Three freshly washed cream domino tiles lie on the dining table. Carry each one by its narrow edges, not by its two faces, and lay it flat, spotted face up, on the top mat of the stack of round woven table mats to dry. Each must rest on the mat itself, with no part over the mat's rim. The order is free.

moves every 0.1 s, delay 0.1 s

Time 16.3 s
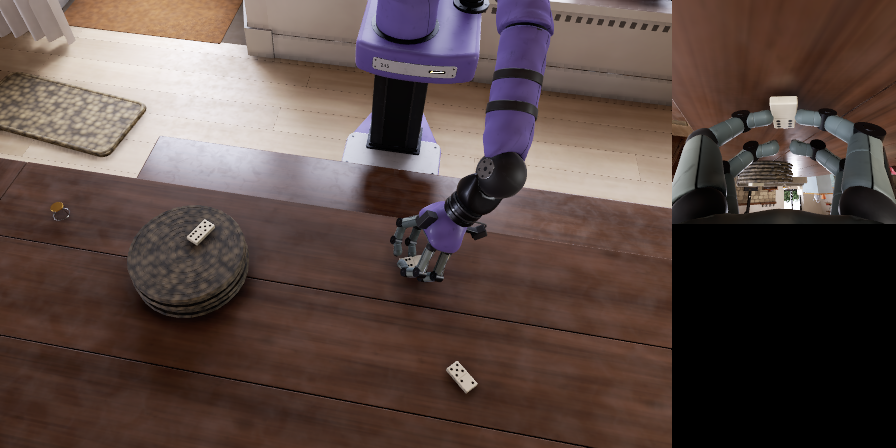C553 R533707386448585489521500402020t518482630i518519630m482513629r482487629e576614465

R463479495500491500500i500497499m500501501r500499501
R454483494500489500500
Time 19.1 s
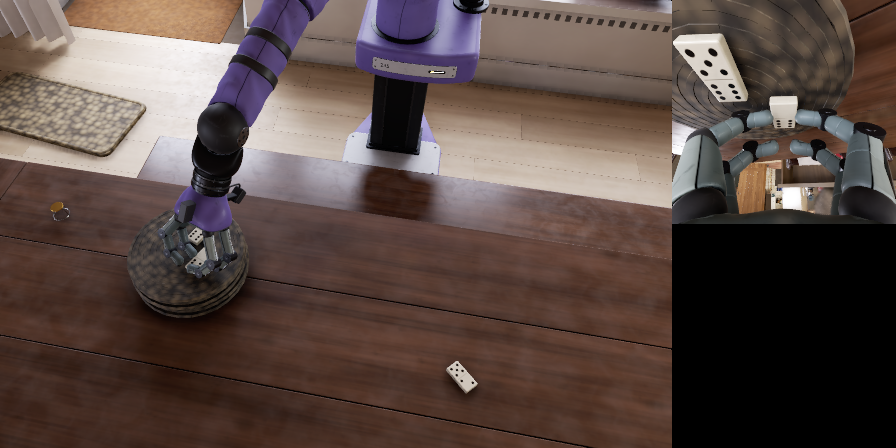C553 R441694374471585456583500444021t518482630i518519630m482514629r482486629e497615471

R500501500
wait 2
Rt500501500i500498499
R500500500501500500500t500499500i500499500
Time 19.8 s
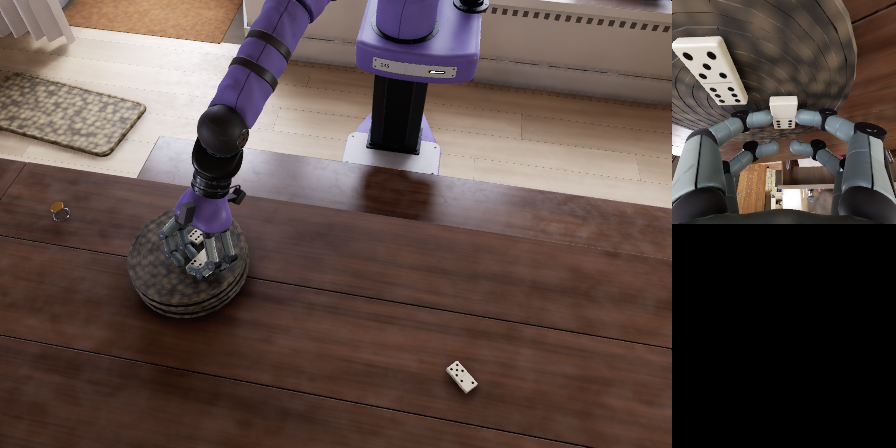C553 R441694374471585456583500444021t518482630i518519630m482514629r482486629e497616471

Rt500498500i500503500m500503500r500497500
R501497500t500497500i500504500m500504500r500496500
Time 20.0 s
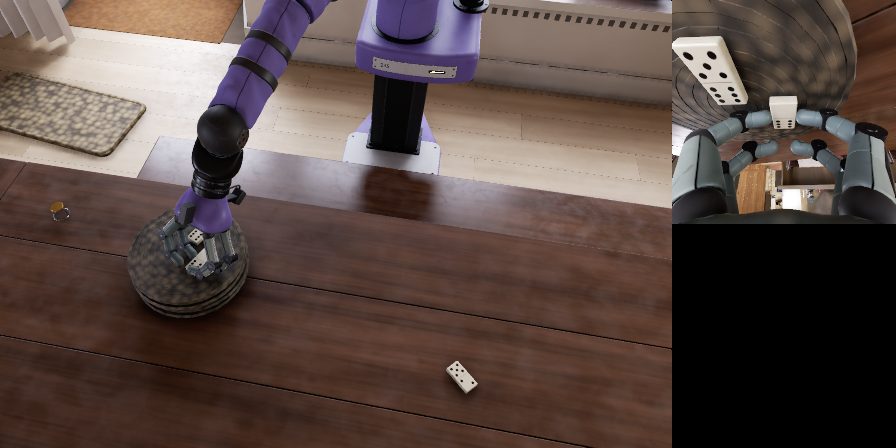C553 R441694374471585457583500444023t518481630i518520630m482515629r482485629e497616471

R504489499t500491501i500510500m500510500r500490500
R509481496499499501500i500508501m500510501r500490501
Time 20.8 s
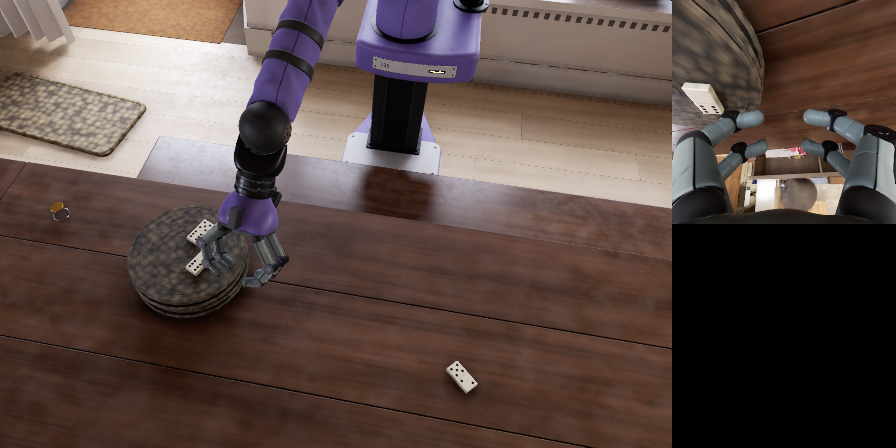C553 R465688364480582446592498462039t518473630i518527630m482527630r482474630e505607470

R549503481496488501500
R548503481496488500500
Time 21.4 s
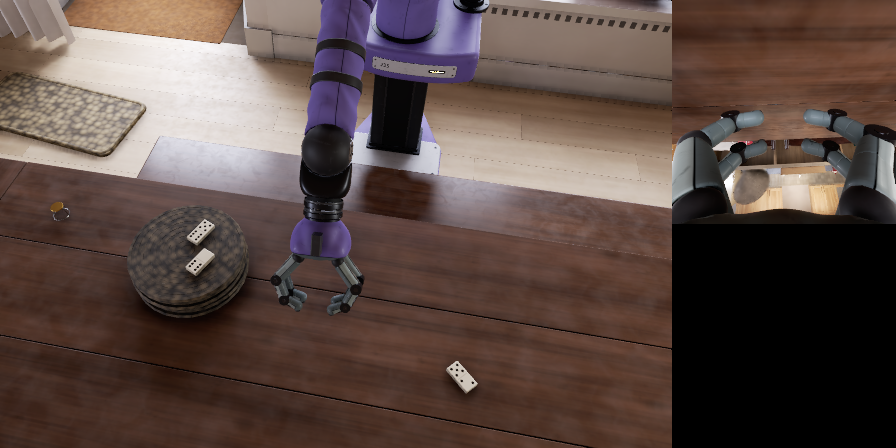C553 R497690351495576435599497488038t518473630i518527630m482527630r482473630e512608467

R550503481496488500500
R549502481496488501500
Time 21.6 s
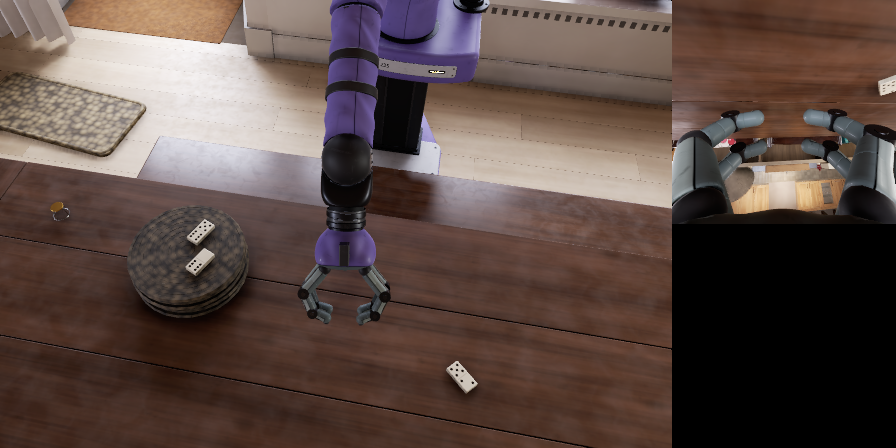C553 R509691347501574433600497498038t518473630i518527630m482527630r482473630e514610465

R548503481496487501500
R548502481495488500500
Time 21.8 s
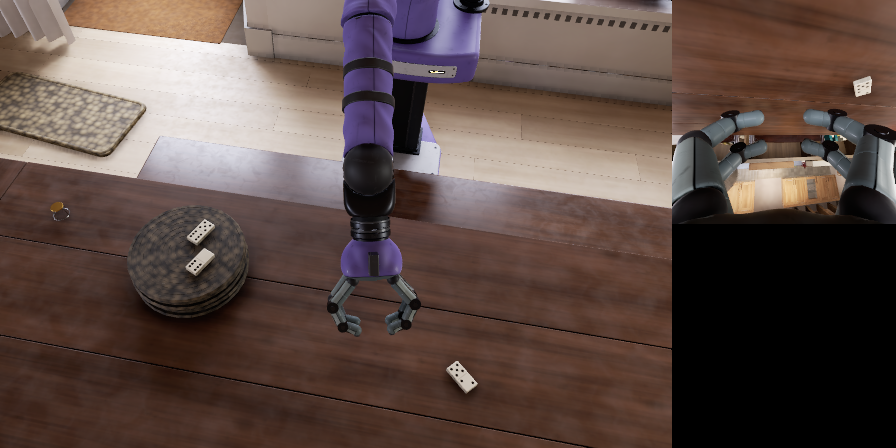C553 R520691342506572431600498507038t518473630i518527630m482527630r482473630e517613463

R547503482495488500500
R548503482496488500500
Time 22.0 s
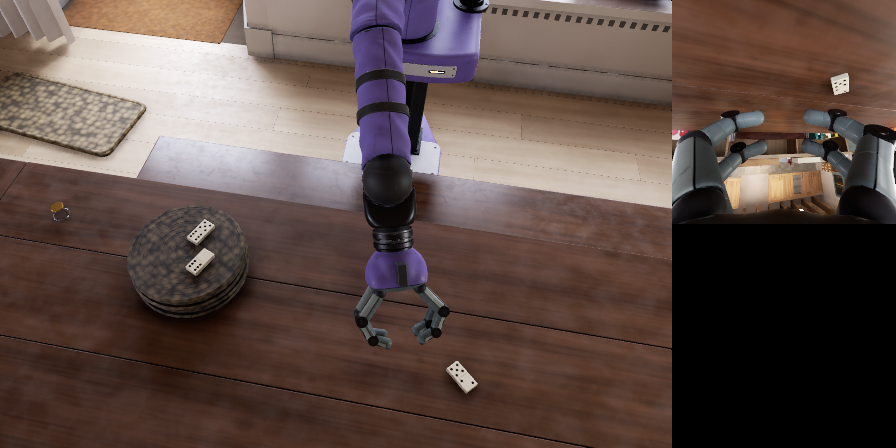C553 R531692338513570430599498516038t518473630i518527630m482527630r482473630e519618461

R547505481496488500500
R545508482496489500500
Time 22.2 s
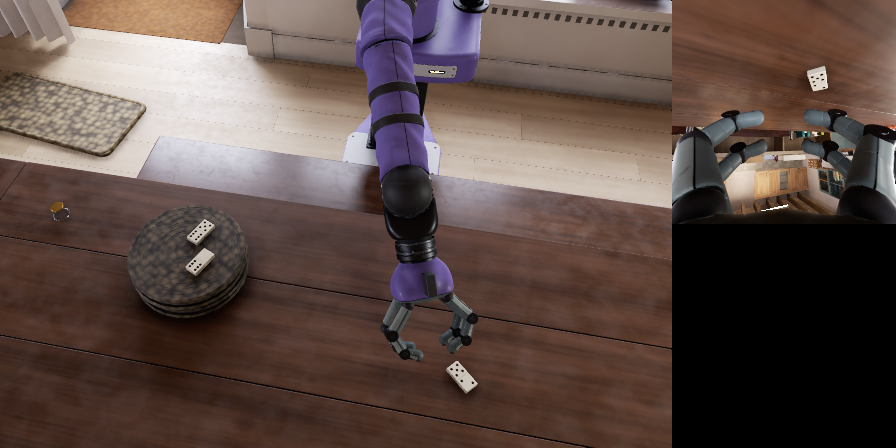C553 R542693334519568429597499526038t518473630i518527630m482527630r482473630e522623458

R534515487497492500500
R522520492
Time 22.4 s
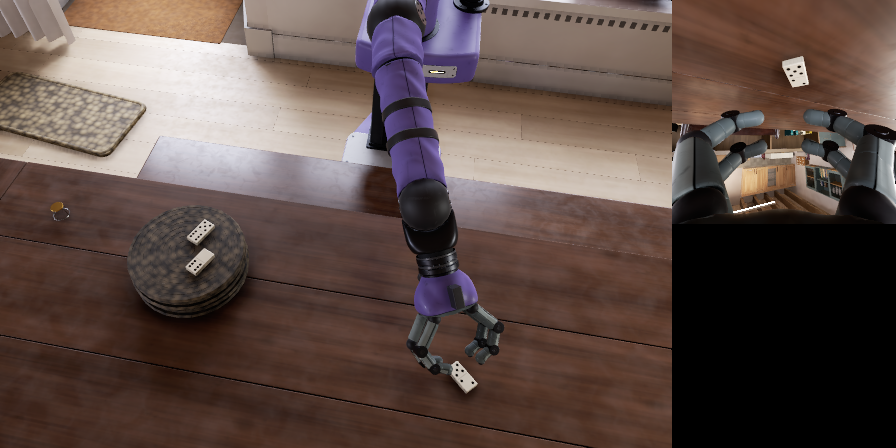C553 R552695330525566430594500533038t518473630i518527630m482527630r482473630e527631455

R510514496
hold
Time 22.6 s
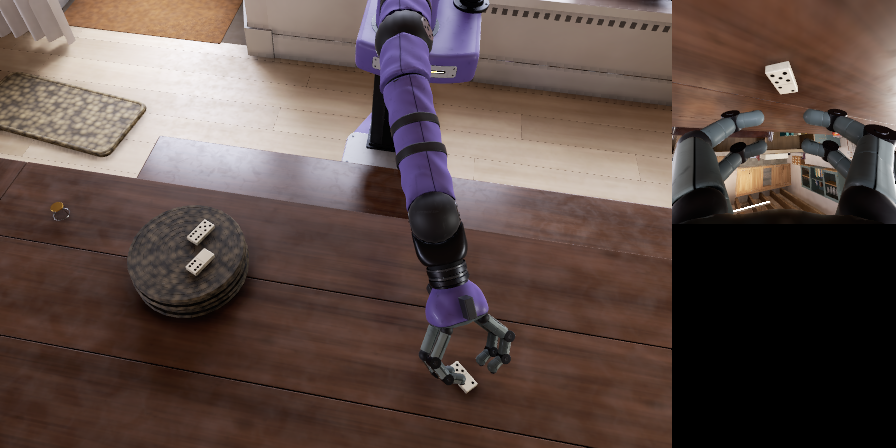C553 R555700329526566430594500535038t518473630i518527630m482527630r482473630e531638454

hold
hold
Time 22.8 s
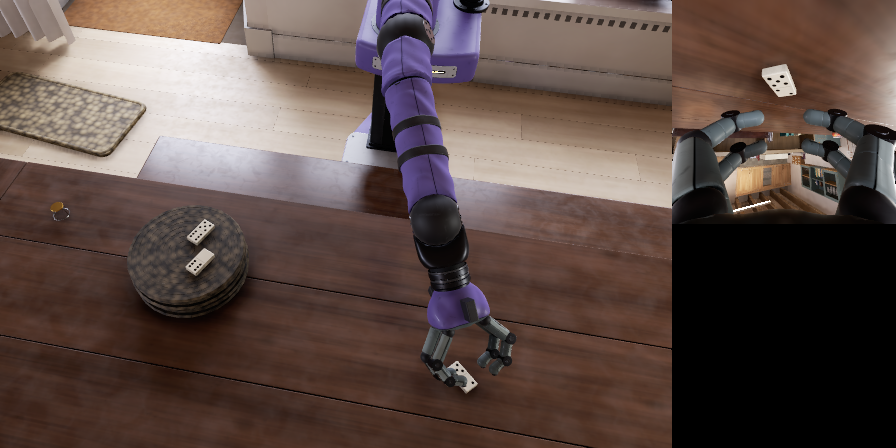C553 R555700329526566429594500535038t518473630i518527630m482527630r482473630e532639454

hold
R502498503
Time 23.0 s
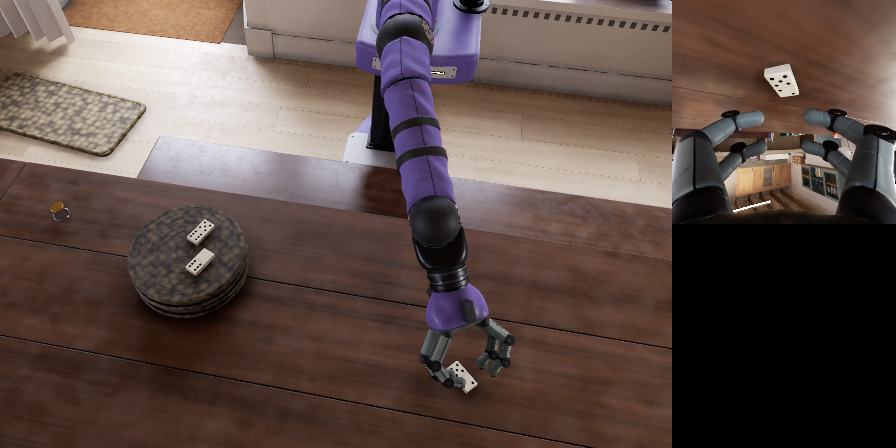C553 R555700329526566429594500535038t518473630i518527630m482527630r482473630e531639453

R503498502
hold
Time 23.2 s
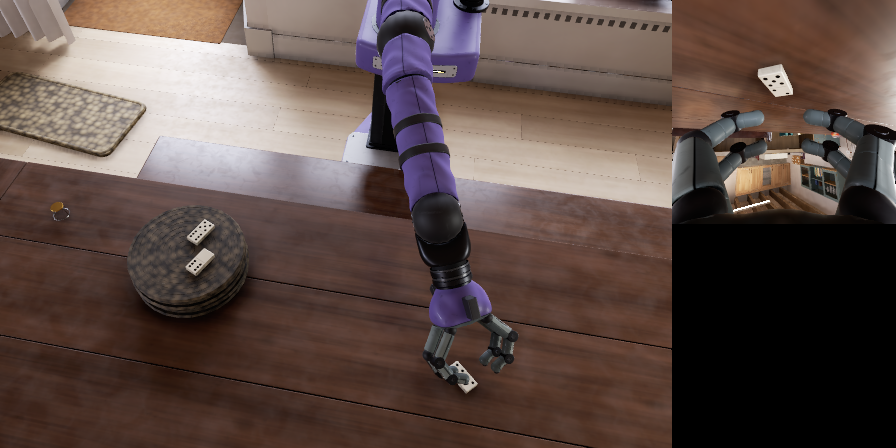C553 R557699330526566429594500535038t518473630i518527630m482527630r482473630e531638454

hold
R498500500
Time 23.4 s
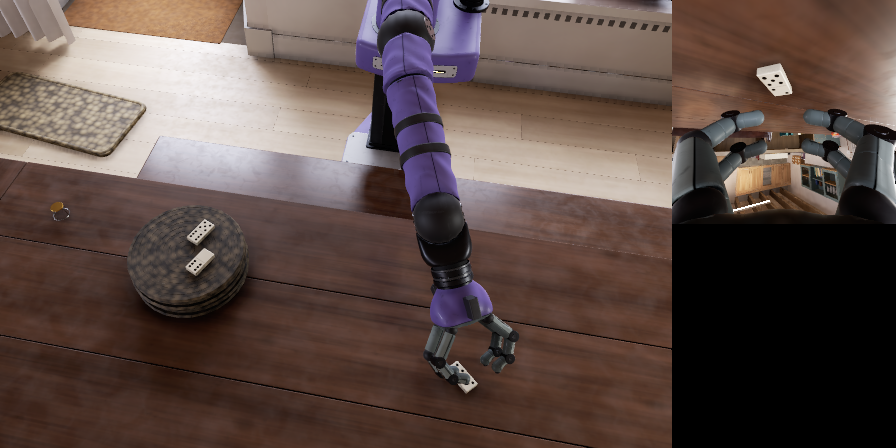C553 R557699329526566429594500535038t518473630i518527630m482527630r482473630e532638454

hold
hold
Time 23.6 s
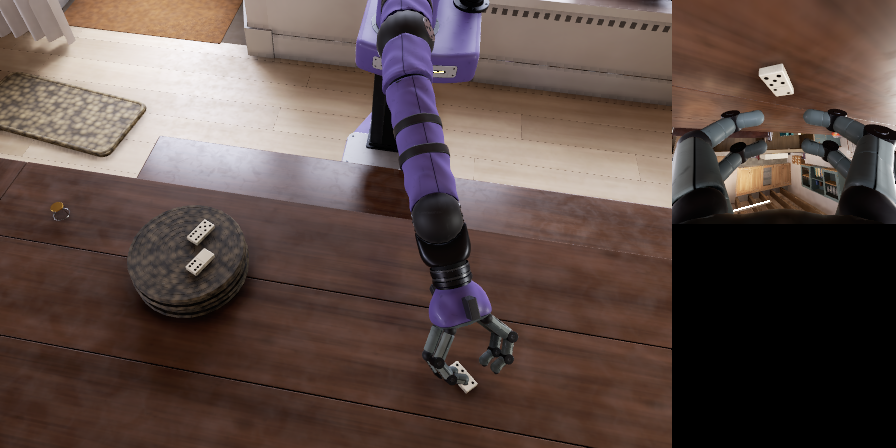C553 R556700329526566429594500535038t518473630i518527630m482527630r482473630e531638454

R500504499
R498511498
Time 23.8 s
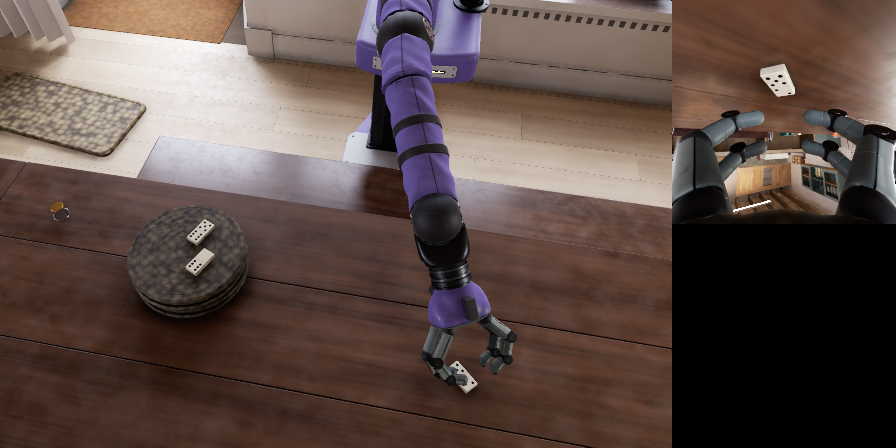C553 R556700329526566429594500534038t518473630i518527630m482527630r482473630e531638454

R499516498
R499516499500501500500
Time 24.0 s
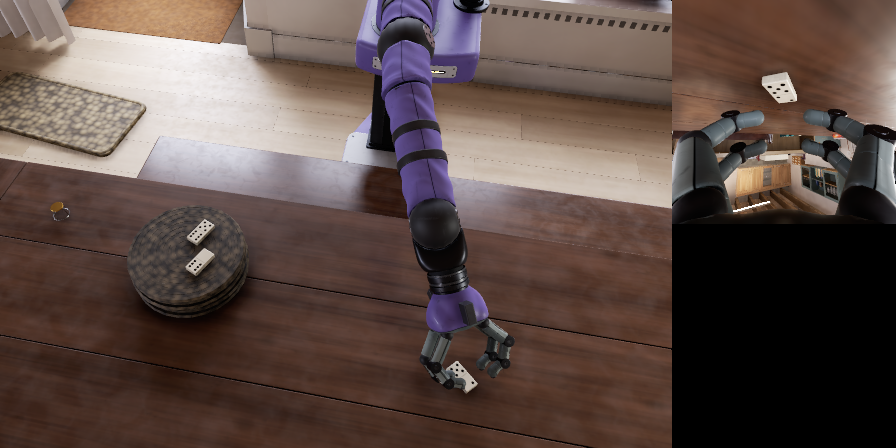C553 R555703328526566429594500535038t518473630i518527630m482527630r482473630e532641454

R500513500
R500510500
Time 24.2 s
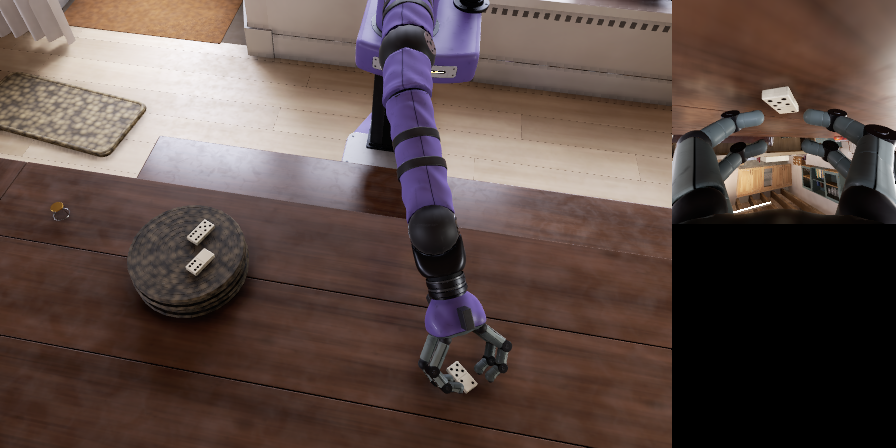C553 R555706328526566429594500534038t518473630i518527630m482527630r482473630e533645453

R499505500
hold
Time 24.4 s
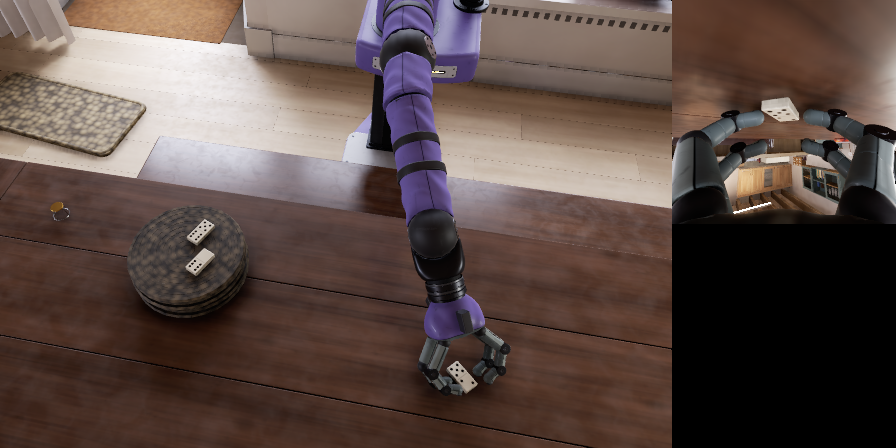C553 R555708328526566429594500534038t518473630i518527630m482527630r482473630e533646453

hold
R500501500
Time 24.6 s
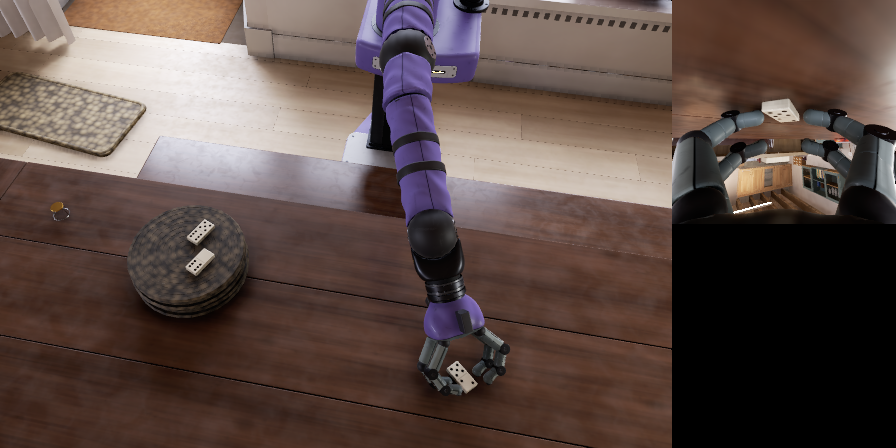C553 R555708328526566429594500534038t518473630i518527630m482527630r482473630e533647453

hold
Rt500501500i500499501m500499500r500501500
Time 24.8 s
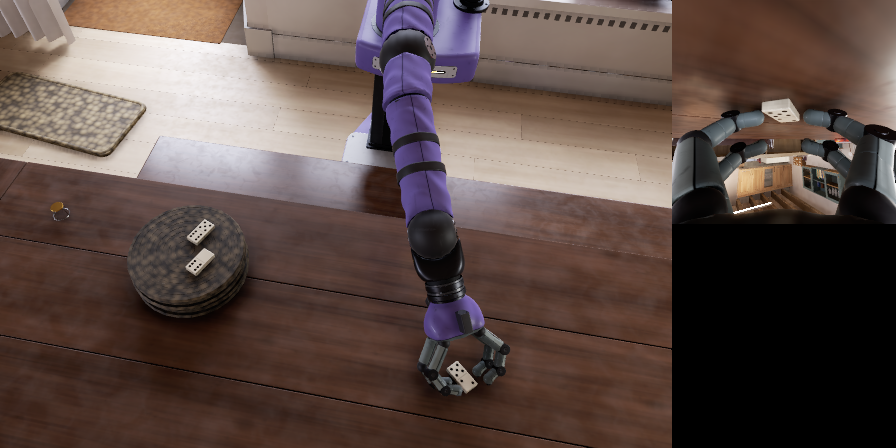C553 R555708328525566429594500534038t518473630i518527630m482527630r482473630e533647453

Rt500507500i500494500m500494500r500507500
R501501500t500512500i500488500m500488500r500512500
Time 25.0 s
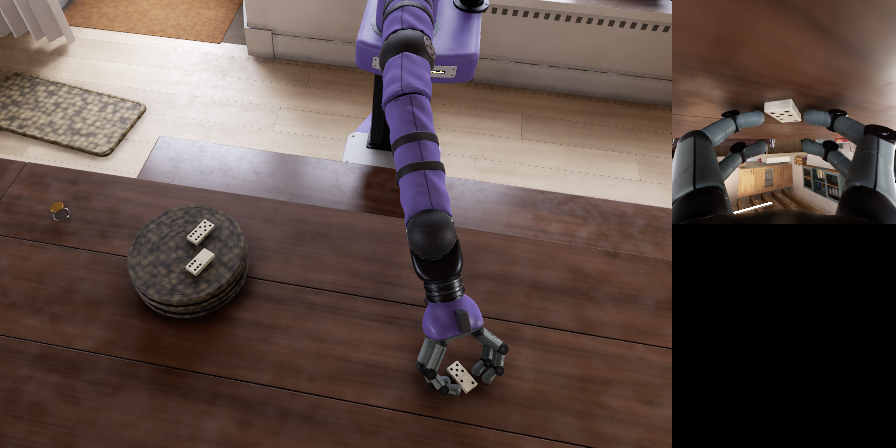C553 R555708328525566429594500534038t518474630i518527630m482526630r482473630e533647453

R501501500t500507500i500491500m500492500r500508500
Rt500499499i500498499m500498499r500502499
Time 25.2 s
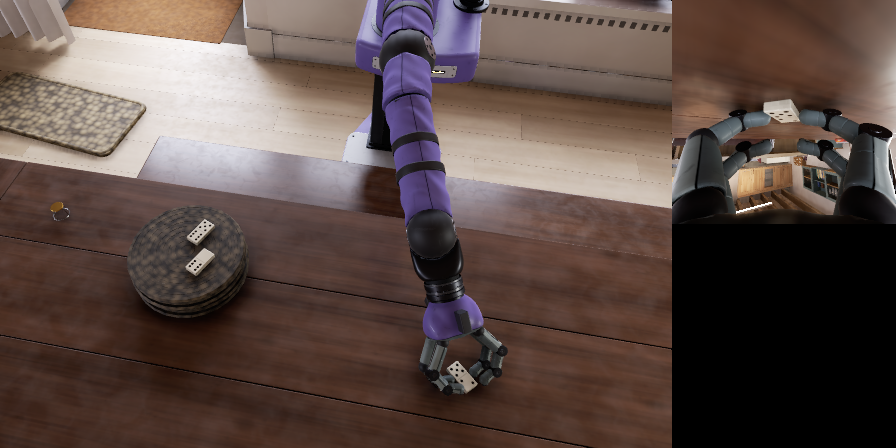C553 R555708328525566429594500534023t518482630i518521630m482519631r482481631e533647453

Rt500499499i500497498m500499498r500501498
Rt500500499i500498498
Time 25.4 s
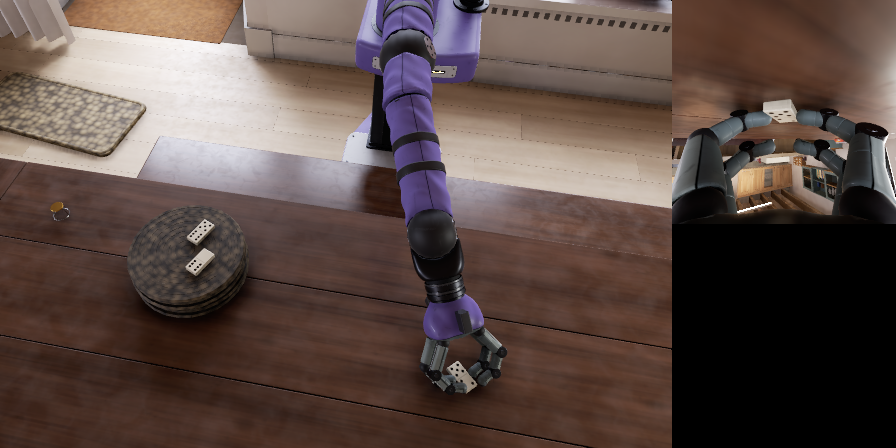C553 R555708328525566429594500534024t518480630i518520630m482518630r482482630e533647453

R500500500t500503500i500496499m500496499r500503499
Rt500503499i500496499r500503499
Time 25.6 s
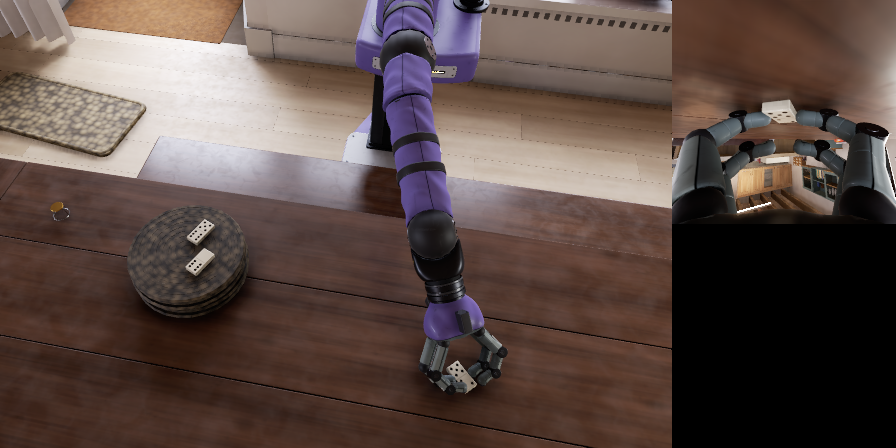C553 R555708328525566429594500534023t518480630i518519629m482517629r482483629e533647453

Rt500502500i500497500m500498500r500502500
Rm500500501
